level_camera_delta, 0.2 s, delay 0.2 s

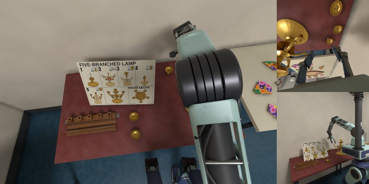R 296 613 469, 48 86 16, -34 1 94, 76. Base. Camera 814, -4 90 43, 100 4 0

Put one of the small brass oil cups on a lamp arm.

R483580567511440487500
